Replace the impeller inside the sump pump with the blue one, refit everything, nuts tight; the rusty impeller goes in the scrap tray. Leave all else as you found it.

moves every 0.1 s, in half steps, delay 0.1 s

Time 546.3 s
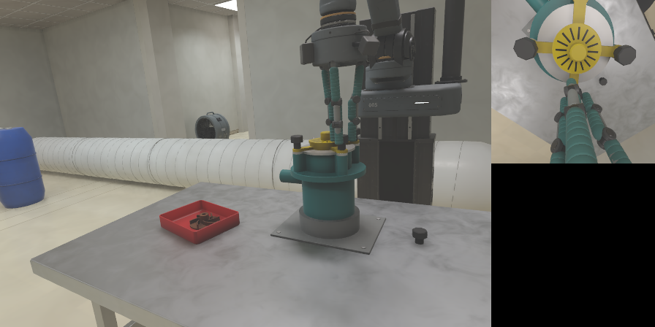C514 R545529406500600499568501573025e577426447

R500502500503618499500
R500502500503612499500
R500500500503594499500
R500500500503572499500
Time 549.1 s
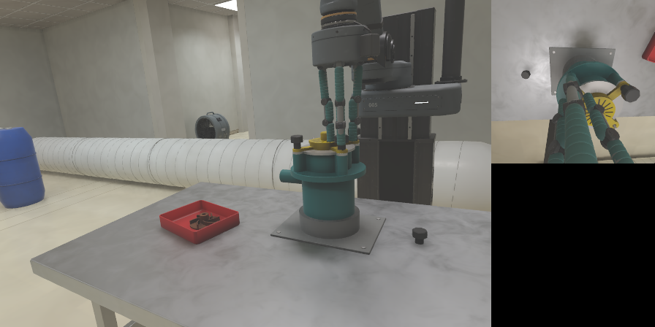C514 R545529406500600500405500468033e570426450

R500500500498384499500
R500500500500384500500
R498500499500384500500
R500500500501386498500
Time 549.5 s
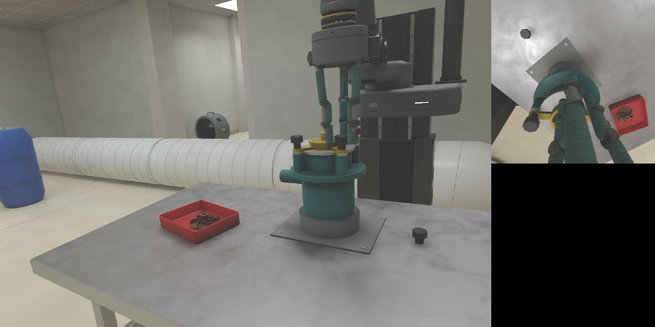C514 R545529406500600500465500406033e569426452

R499500502501404498500
R500500500498428499500
R500500500498462499500
R500500500500488500500
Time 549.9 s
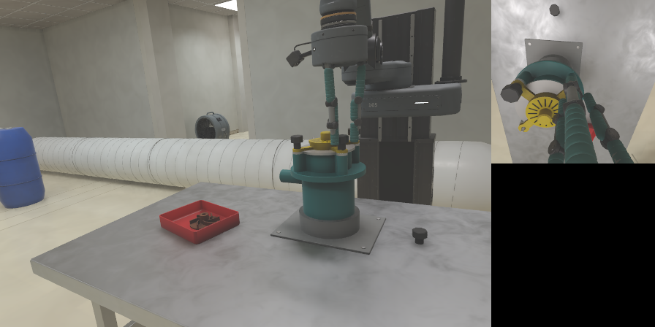C514 R545529406500600500528500404033e567427453

hold
hold
R500500500500506500483
R499500502500520500500
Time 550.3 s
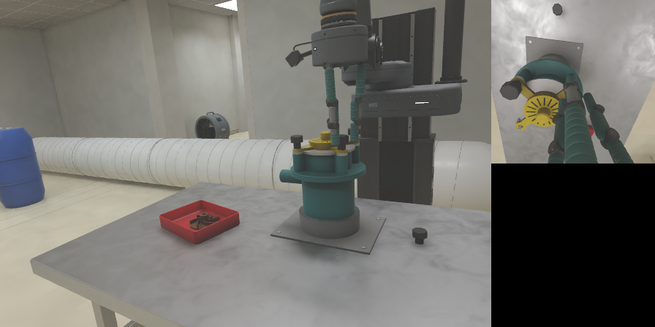C514 R545529406500600500529500404033e567427453

R500500500500558500500
R500500500500596500500
R500500500502614501500
R500500500502618501500
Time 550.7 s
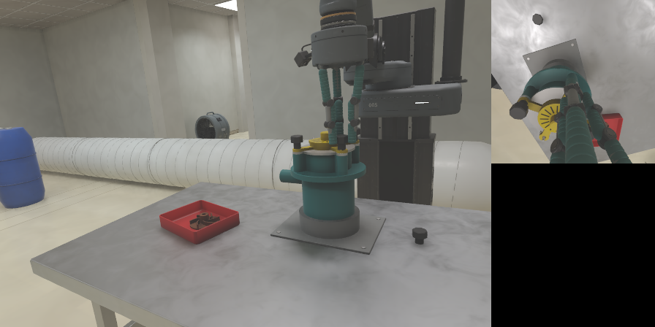C514 R545529406500600500478500402026e568427453

R500500500502618501500
R500500500501618503500
R500500500501618503500e516496490
R500500500502616501500
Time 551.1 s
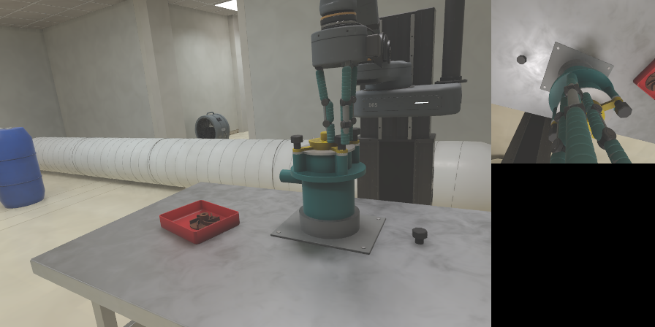C514 R545529406500600500410500456025e569426451

R500500500502616501500
R499500502502616501500
R500500500502618501500
R500500500502618501500
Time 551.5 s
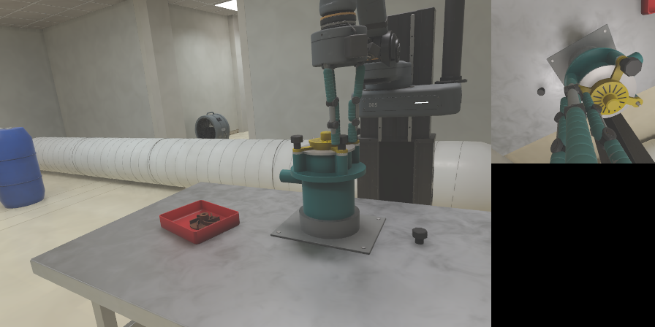C514 R545529406500600499409500542025e572425450

R502500501502618501500
R502500501503616499500
R502500501503616499500
R502500501503618499500
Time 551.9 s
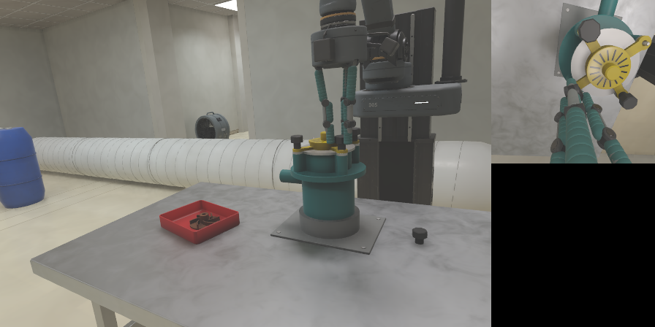C514 R545529406500600500475500597025e574426448

R502500501502616501500
R502500501502616501500
R502500501503618499500
R502500501503618499500
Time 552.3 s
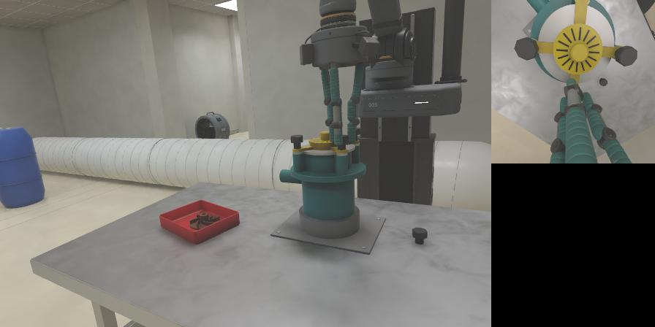C514 R545529406500600499559501581025e577426447

R503500499502618501500
R503500499502614501500
R501500498503594499500
R501500498503570499500
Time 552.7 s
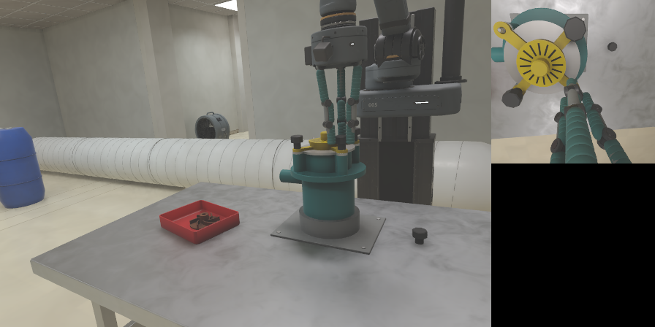C514 R545529406500600500600500509025e579427446

R501500498500540500500
R501500498500516500500
R501500498500506500500
hold
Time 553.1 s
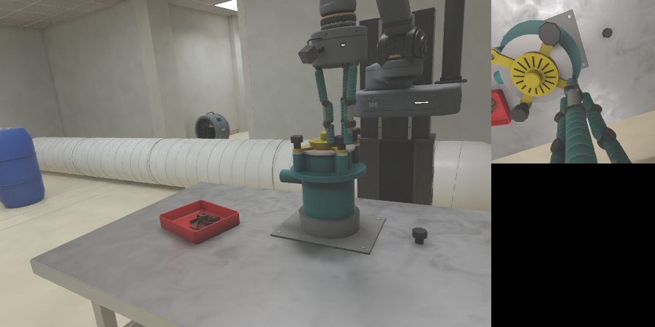C514 R545529406500600500599500485025e579427445

R501500498500504500517
hold
R500500500500506500500
hold
hold
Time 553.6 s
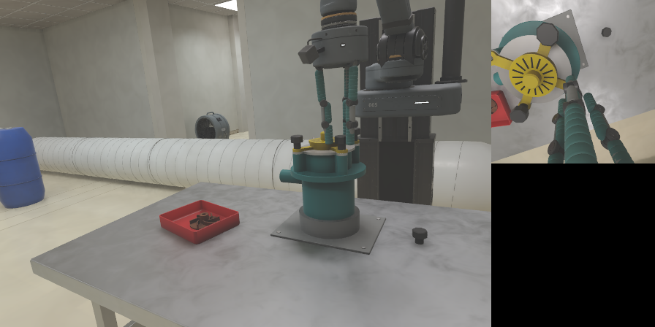C514 R545529406500600500598500483038e580427445

R500500500
R500500500500498500500
R500494500500486500500
R500488500500472500500
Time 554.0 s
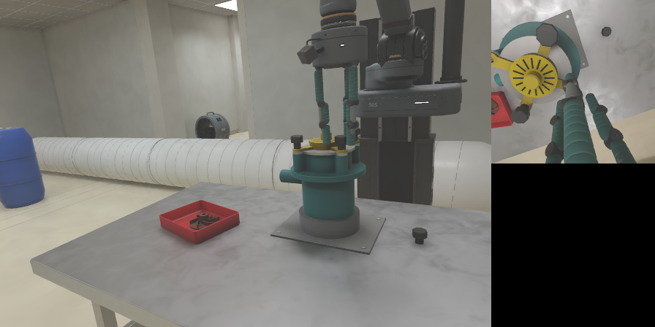C514 R545529406500600500598500482042e580427445

R500478500500452500500
R503470499500434500500
R519460494500424500500
R541458489500420500500
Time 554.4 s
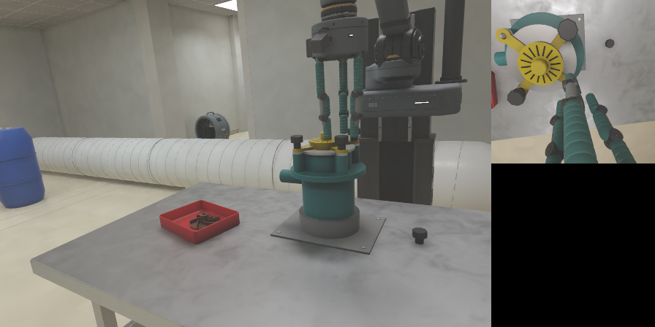C514 R546525406500600500599500517042e580426447

R572484482501418498500
R589520477501420498500
R590552476501418498500
R582572478498420499500
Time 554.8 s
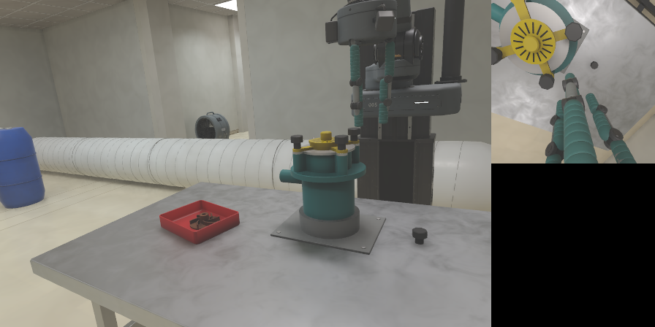C514 R560521403500600500571500571042e588423448

R569588483498420499500
R555596487498420499500
R543604490499420497500
R533608492499420497500
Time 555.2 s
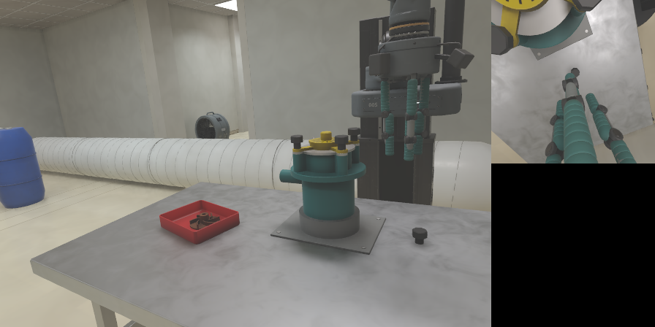C514 R575540399500600500516500599042e592427439

R521606493498420499500
R513598495498420499500
R505578498498424499500
R500556500498432499500
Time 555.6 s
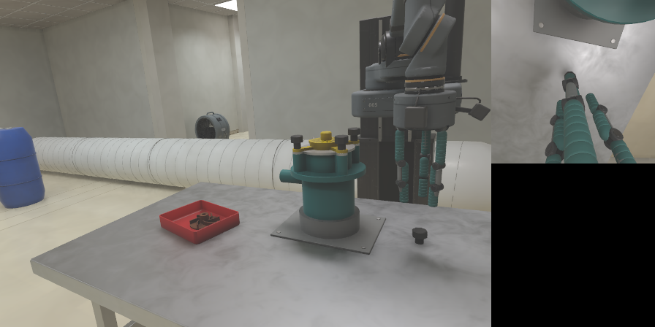C514 R581563397500600501456499590042e590438425

R499534502498450499500
R500522500498470499500
R500510500498486499500
hold
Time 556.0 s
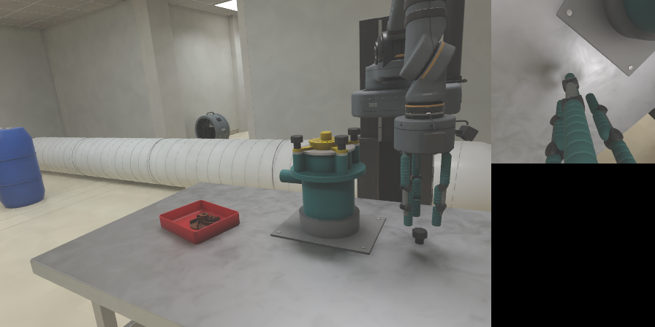C514 R581572397500600500425500566042e588444420

hold
R500500500
R500502500
R501508498
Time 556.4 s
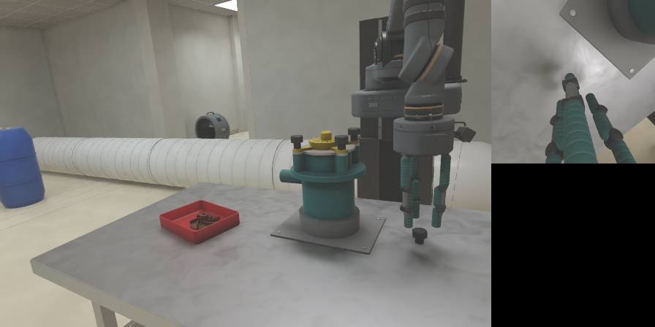C514 R581572397500600500424500565042e587444420

R501516498
R501524498
R501526498
R500522500
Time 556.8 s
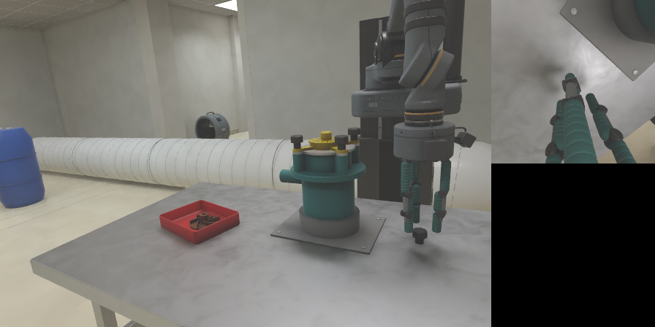C514 R581576397500600500424500565042e587447418

R500516500
hold
R500502500
hold
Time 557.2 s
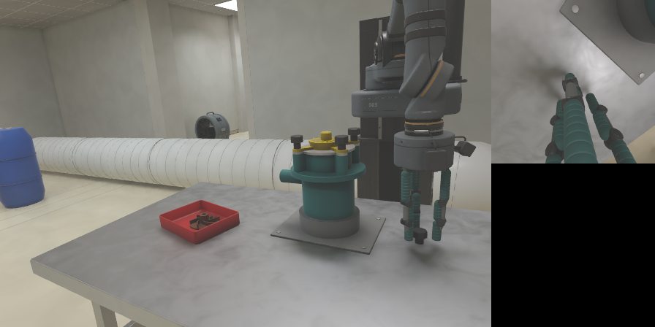C514 R581579397500600500424500565042e586450416

hold
R500500500500500500474
hold
hold
hold
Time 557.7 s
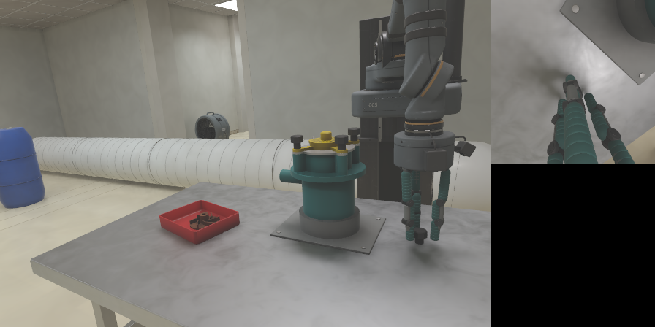C514 R581579397500600500424500565032e586450416

hold
hold
hold
hold
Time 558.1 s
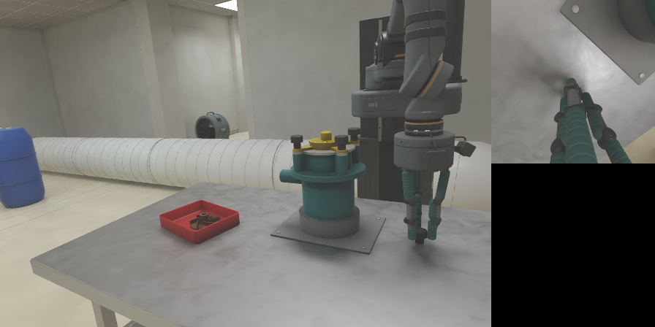C514 R581579397500600500424500565025e586450416

hold
hold
R500492500500496500500
R500480500500488500500
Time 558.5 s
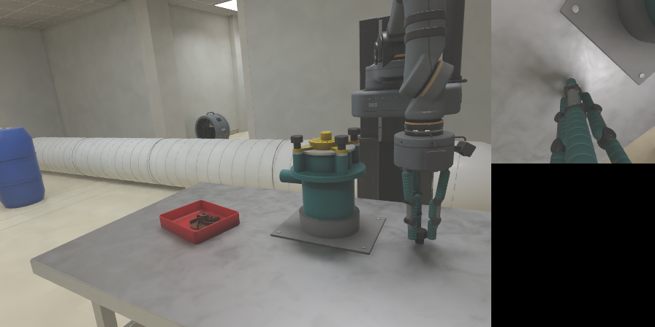C514 R581579397500600500424500565025e586450416

R499458502500476500500
R496428503500462500500
R493404505500450500500
R490390511503442499500
